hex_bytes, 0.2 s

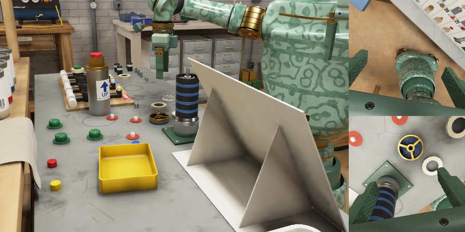R -34 251 1058, 0 100 0, 15 0 99, 86. L 365 125 658, 0 100 0, -76 0 65, 110. Base. Camera 430, 1 36 93, 100 -1 0

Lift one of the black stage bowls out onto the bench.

72E7305F5800800800370800800800800800800000800800800
